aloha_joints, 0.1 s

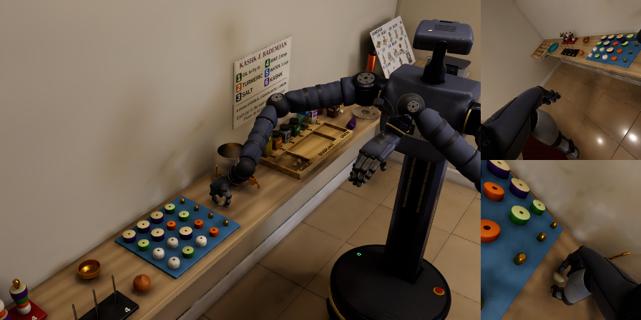R joints 70 54 -92 68 -130 84 -72, 555 -528 15, -9 -1 -100, 7 -100 0, 17, tips 15 25 124, 15 70 125, 7 44 74, -10 40 66, -22 39 60. L joints 86 18 -54 99 60 -101 45, 545 15 367, 0 0 -100, -93 37 0, 96, tips 15 12 123, 21 -106 124, 4 -106 125, -13 -107 122, -28 -104 102. Torso joints 676. Base. Camera 1766 468 1192, -68 -51 -53, -61 80 1
[1.496, 0.319, -0.939, 1.724, 1.046, -1.771, 0.785, 1.00, 0.015, 0.012, 0.123, 0.021, -0.106, 0.124, 0.004, -0.106, 0.125, -0.013, -0.107, 0.122, -0.028, -0.104, 0.102, 1.222, 0.944, -1.605, 1.195, -2.268, 1.460, -1.250, 0.18, 0.015, 0.025, 0.124, 0.015, 0.070, 0.125, 0.007, 0.044, 0.074, -0.010, 0.040, 0.066, -0.022, 0.039, 0.060, 0.676, 0.000, 0.000, 0.000]

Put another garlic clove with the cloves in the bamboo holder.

[1.496, 0.319, -0.939, 1.723, 1.046, -1.771, 0.785, 1.00, 0.015, 0.012, 0.123, 0.021, -0.106, 0.124, 0.004, -0.106, 0.125, -0.013, -0.107, 0.122, -0.028, -0.104, 0.102, 1.222, 0.944, -1.605, 1.195, -2.268, 1.460, -1.250, 0.14, 0.015, 0.029, 0.124, 0.015, 0.067, 0.125, 0.007, 0.043, 0.073, -0.010, 0.040, 0.066, -0.021, 0.039, 0.060, 0.676, 0.000, 0.000, 0.000]
